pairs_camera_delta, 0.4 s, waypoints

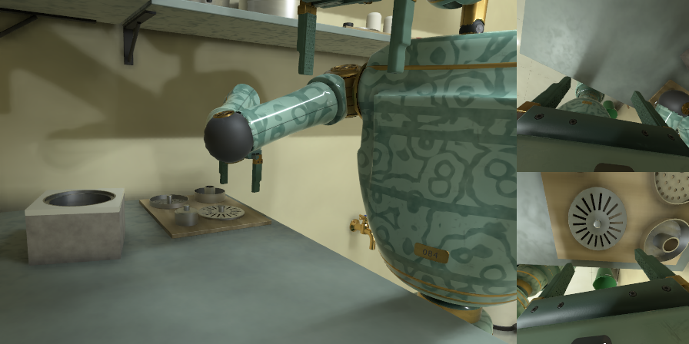R -50 30 999, -4 98 19, -72 -15 67, 110. L 106 -129 455, -4 98 18, -72 -16 67, 110. Camera 1116, 4 -98 -18

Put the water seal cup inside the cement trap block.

R: position x=-6 y=+2 z=-13 rotation rx=+0.0 ry=-1.6 rz=-0.3 | L: position x=+8 y=+2 z=-8 rotation rx=+0.0 ry=-1.6 rz=-0.4
